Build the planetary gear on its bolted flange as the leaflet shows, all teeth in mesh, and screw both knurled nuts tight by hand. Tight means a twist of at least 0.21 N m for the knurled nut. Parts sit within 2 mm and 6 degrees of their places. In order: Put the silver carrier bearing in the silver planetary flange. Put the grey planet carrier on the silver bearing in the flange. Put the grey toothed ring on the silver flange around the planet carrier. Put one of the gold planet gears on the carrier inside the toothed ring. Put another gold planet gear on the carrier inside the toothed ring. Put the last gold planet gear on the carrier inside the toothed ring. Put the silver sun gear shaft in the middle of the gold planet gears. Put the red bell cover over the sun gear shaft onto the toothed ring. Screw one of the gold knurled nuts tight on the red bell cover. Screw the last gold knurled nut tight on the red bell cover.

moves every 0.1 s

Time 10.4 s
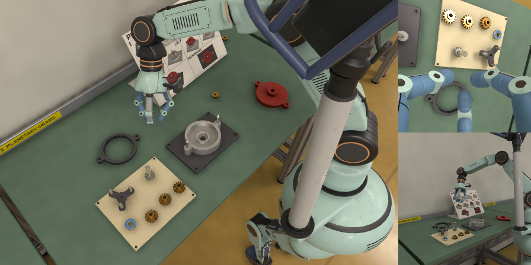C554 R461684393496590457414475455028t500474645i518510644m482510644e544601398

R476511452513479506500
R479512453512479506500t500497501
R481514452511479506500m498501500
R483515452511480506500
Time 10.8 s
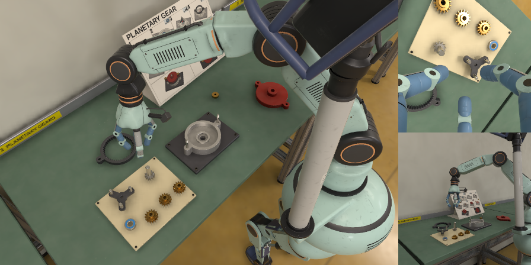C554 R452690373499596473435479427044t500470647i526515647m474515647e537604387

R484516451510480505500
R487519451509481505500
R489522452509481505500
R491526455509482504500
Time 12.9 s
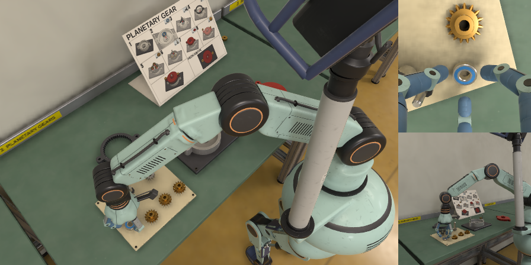C554 R444733338499600500485500401044t500470647i526515647m474515646e517628360

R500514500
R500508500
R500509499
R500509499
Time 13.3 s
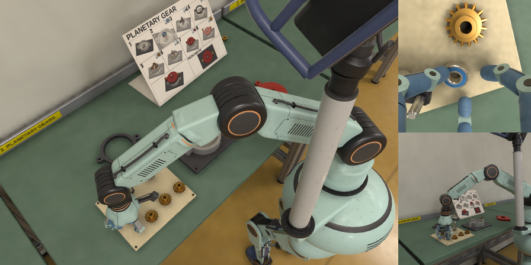C554 R444736338499600501485501401043t500471645i526515647m474515646e516629360

Rt500498502
hold
hold
R500502499t500497503
R500495499
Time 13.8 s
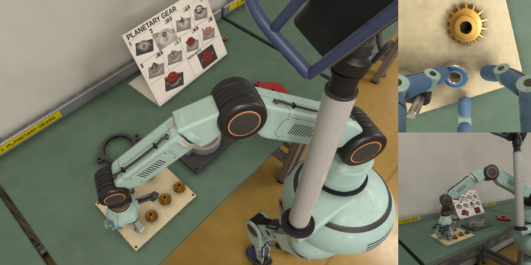C554 R444735338499600501485501401044t500471646i526515647m474515646e516629359

R500487501t500497502
R500481504
R500485508499500500500t500501499
R500494511
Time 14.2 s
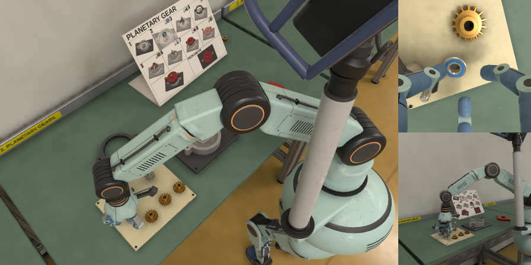C554 R444729340499600500485500401045t500468648i526515647m474515646e518625361

R500498508
Rt500501499
hold
hold
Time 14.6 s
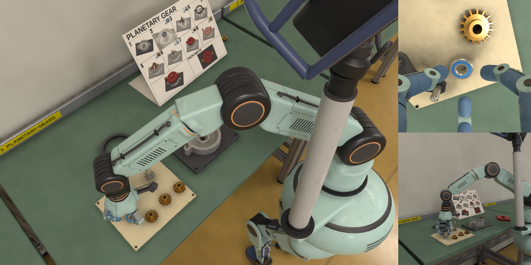C554 R444729342499600500485500401044t500470647i526515647m474515646e518625362

R500506502
R500511503
R500513503
R500512502
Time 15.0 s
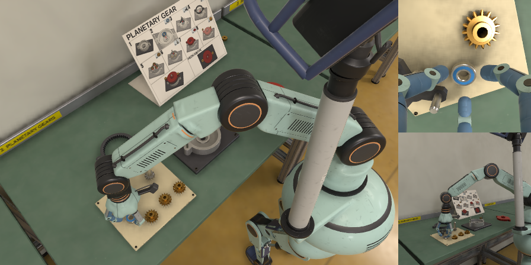C554 R444733343499600500485500401044t500470646i526515647m474515646e517626363

R500512501
R500511500
R500508500
R500505500
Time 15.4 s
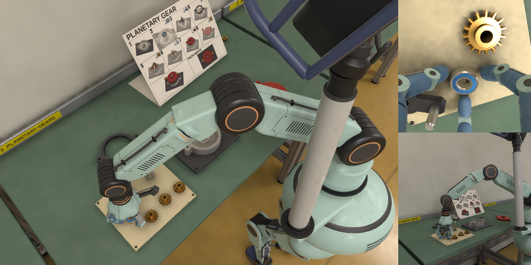C554 R444737343499600500485500401044t500470646i526515647m474515646e516629363

R500503500
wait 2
R500500500t500505500i496498500m504498500
R500499500
Rt500505500i496498500m504498500
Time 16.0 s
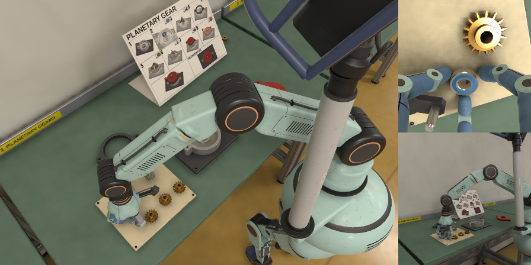C554 R444737343499600500485500401038t500474646i523514646m476514646e516629363

Rt500505500i496498500m504498500
Rt500505500i496498500m504498500
Rt500499500i496497500m501499500
Rt500503498i496497498m504497498
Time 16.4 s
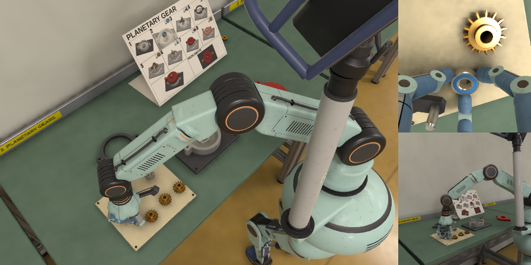C554 R444737343499600500485500401033t500476647i521512647m479512647e516629363

Rt500508496i490494495m510494495
R500499500t500511496i489494495m512494495
R500494500500501500500
R500487501500502500500t500509497m511494495
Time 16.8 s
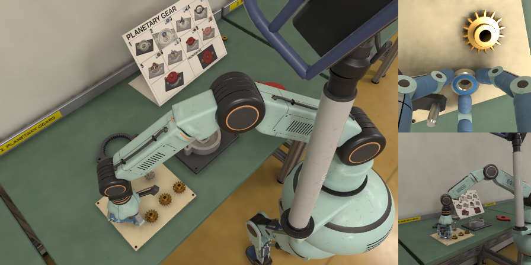C554 R444736343499600500484500401030t500478646i520512646m480512646e516628363

R501478502500504500500i489493495m512493495
R503470503500505500500
R508462509500506500500t500509496i489492494
R513458516500508500500t500510496m512493494
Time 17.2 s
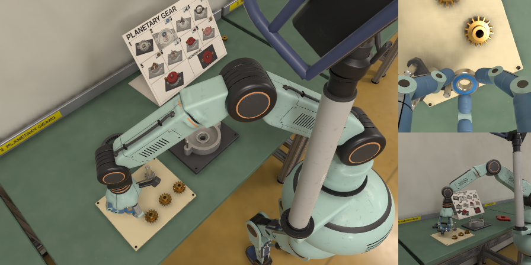C554 R446722346499600500476500403030t500478646i520512646m480512646e521620365

R519459524500508499500t500511496i487492494m513492494
R524465530500508499500t500512495i486491493m515491493
R528473535500509499500i485491493
R530480538500509499500
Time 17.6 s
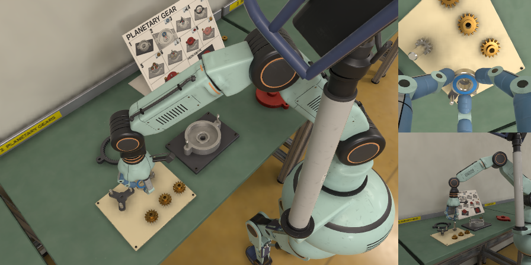C554 R456708360499600500463499407029t500478646i519511646m480512646e532607372

R531486540500510499500
R532491541500510499500
R533496541500510499500
R534499541501509499500
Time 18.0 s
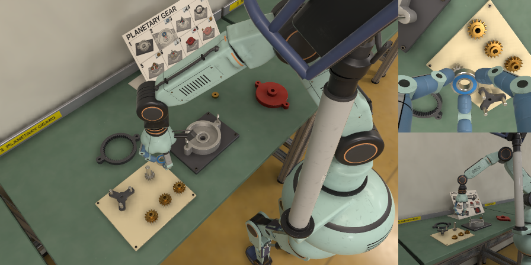C554 R470704377499600499450499413029t500478646i519511646m480511646e544597381

R533501542501509500500
R533503542500510500500
R533505541500509499500
R532508540501509499500
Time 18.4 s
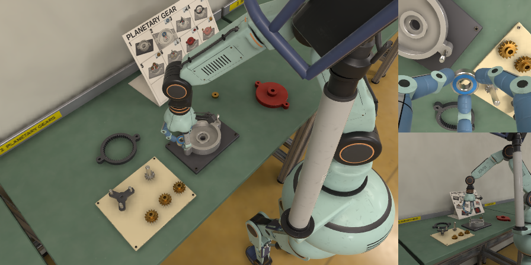C554 R484706396499600499439499421029t500478646i519511646m480511646e554592388

R532511540501509499500
R532514539500508499500
R529517536500507499500
R524521531501506500500
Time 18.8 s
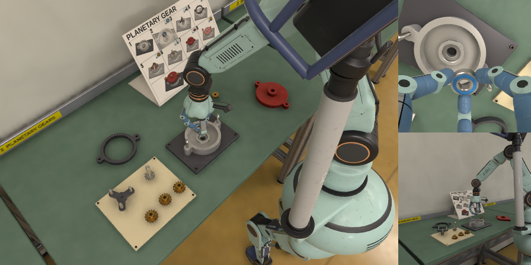C554 R497713412499600499430499429029t500478646i519511646m480511646e559591394

R515523520501505500500
R507520509501504499500
R503512503
R501504501
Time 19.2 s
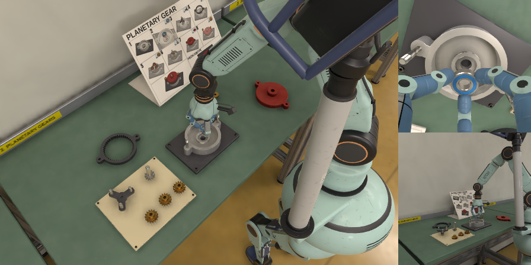C554 R500720416500600500427500432029t500478646i519511646m480511646e556593397

R500500500
hold
R499501499
R499507499
R498513499501500500500
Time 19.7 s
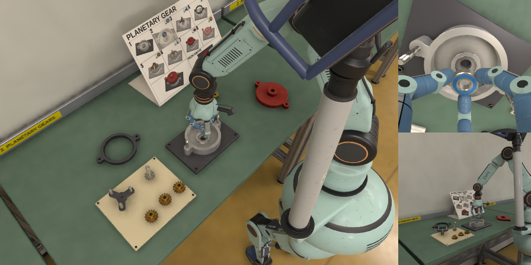C554 R500721416500600500427500432029t500478646i519511646m480511646e555593397

R498516499
R499516499
R500515499
R500511500
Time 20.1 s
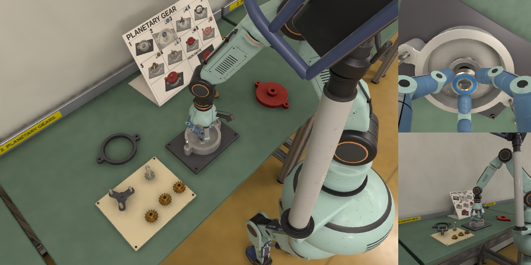C554 R499728415500600501427501432029t500478646i519511646m480511646e550597399

R500506500
hold
R500500500
hold
Rt500513495i486490493
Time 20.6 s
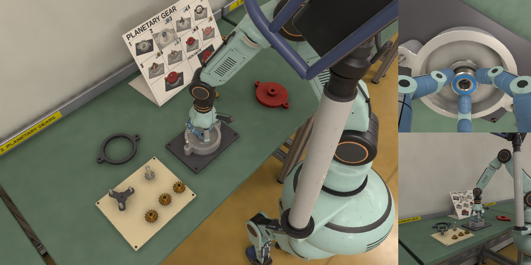C554 R499730416500600501427501432029t500478646i519511646m480511646e549597399

R500502500
R500503501
R500504501
R500503500
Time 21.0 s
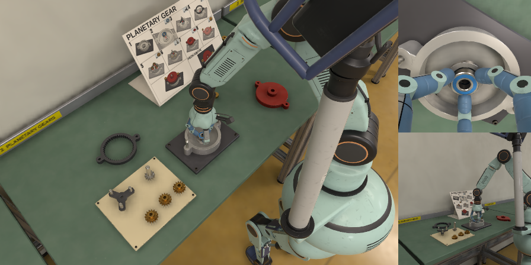C554 R499731416500600501427501432029t500478646i520511646m480512646e549598400

R500502500
hold
hold
Rt500507498i493495497m508496497
Rt500501500i499500500m501500500
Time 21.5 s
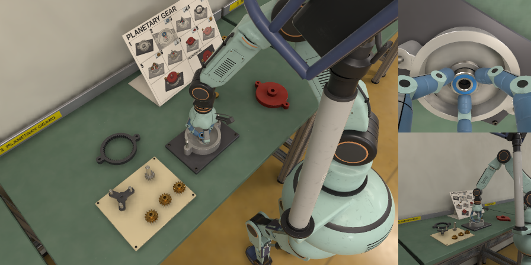C554 R499731416500600501427501432030t500477647i520511646m480512646e549598400

Rt500498500i502501500m498501500
Rt500496499i504502500m496502500
Rt500494499i506503500m495503500
Rt500494500i507504501m494504501
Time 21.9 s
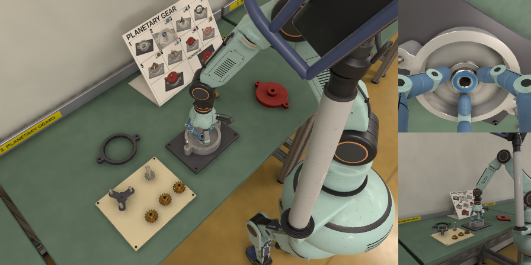C554 R499731416500600501427501432039t500471646i523513645m476514646e549598400

Rt500497500i507504501
Ri504503501m499501500
Ri500500501
hold
Ri499499500
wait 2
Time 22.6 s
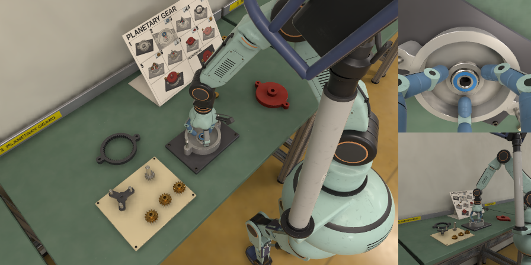C554 R499731416500600501427501432045t500470646i527515647m473516646e548598400

R500491500502500505500
R501482499503500512500
R502478498505499521500
R500477498508498528500
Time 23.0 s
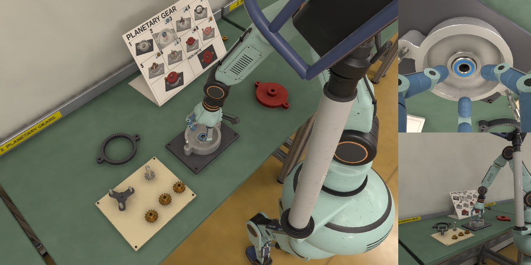C554 R499724416477597507429488431045t500470646i527515647m473515646e557592397

R493473495509497531500
R486470492510495531500
R476472488510493530500
R467477483509490527500
